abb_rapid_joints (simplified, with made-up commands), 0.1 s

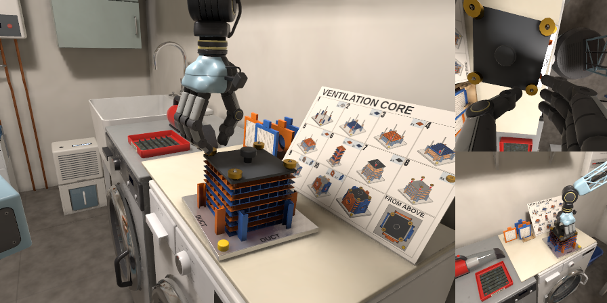R joints 69 34 73 126 -42 52 -135, 548 -86 192, 0 0 -100, -97 26 0, 34, tips 0 -30 176, 30 27 178, 0 28 178, -30 27 178. Torso joints 530. Base. Camera 92 -519 402, 71 60 -36, 65 -76 3
MoveAbsJ [68.7,33.6,72.7,125.5,-42.3,51.8,-134.9], v10, fine, tool0;
g_MoveTo 34.2;
Set_thumb [0.0,-29.6,175.9];
Set_index [30.3,27.0,177.9];
Set_middle [0.0,27.9,178.1];
Set_ring [-30.3,27.1,178.0];
Set_torso [529.9];
Set_base [0.0,0.0,0.0];

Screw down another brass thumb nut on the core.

MoveAbsJ [70.9,38.6,77.6,125.5,-47.6,55.7,-152.9], v200, fine, tool0;
g_MoveTo 34.1;
Set_thumb [0.0,-28.9,175.6];
Set_index [30.3,26.5,177.4];
Set_middle [0.0,28.1,178.2];
Set_ring [-30.3,27.3,178.1];
Set_base [0.1,-0.1,0.0];
